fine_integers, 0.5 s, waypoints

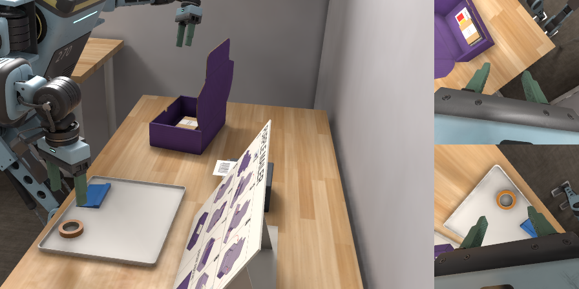R 381 -610 103, 1 0 -100, -88 47 -1, 76. L 428 211 216, -6 -42 -90, -63 72 -30, 60. Base. Camera 815 -1403 656, -14 88 -45, 98 18 4
38149,-60987,10266,-16124,26924,-85,7617,42791,21125,21608,9444,-27284,5812,6034,0,0,0

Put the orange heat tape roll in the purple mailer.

38460,-61107,7099,-7680,30463,-75,7617,42767,21131,21585,9445,-27285,5813,6034,-4,9,3
